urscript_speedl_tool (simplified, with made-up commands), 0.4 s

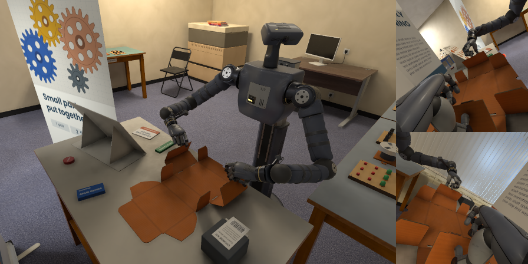R -47 658 1001, 30 88 -36, 35 -46 -82, 30, tips 16 16 107, 16 78 107, 7 44 74, -10 41 66, -21 39 60. L 170 658 775, -35 88 31, 80 45 -38, 29, tips 16 -16 107, 16 -78 108, 6 -44 75, -10 -40 66, -22 -39 59. Base. Camera 1559, 1 49 87, 100 -3 0

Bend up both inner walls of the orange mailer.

right: speedl(in_tool([-0.006, -0.006, 0.056, -0.05, -0.01, 0.24]), a=5)
right: rq_move(177)
right: set_thumb([0.000, 0.000, 0.000])
right: set_index([0.000, 0.000, 0.000])
right: set_middle([0.000, 0.000, 0.000])
right: set_ring([0.000, 0.000, 0.000])
right: set_little([0.000, 0.000, 0.000])
left: speedl(in_tool([-0.005, 0.006, 0.057, 0.05, 0.00, -0.24]), a=5)
left: rq_move(176)
left: set_thumb([0.001, 0.003, 0.000])
left: set_index([0.000, 0.000, 0.000])
left: set_middle([0.000, 0.000, 0.000])
left: set_ring([0.000, 0.000, 0.000])
left: set_little([0.000, 0.000, 0.000])
set_base([0.000, 0.000, 0.000])
